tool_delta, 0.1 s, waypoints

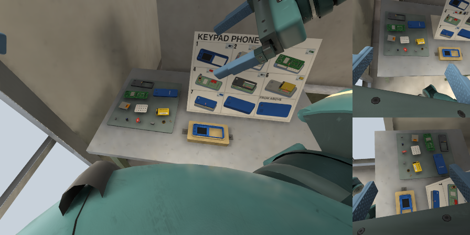R 91 148 292, -68 68 26, 10 -26 96, 110. L -240 67 167, 27 68 68, 94 -3 -35, 110. Base. Head -25 52. Camera 486, 0 79 62, 100 0 0

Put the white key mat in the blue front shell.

R506511539500500500488 L501500500 B500500500 E501500
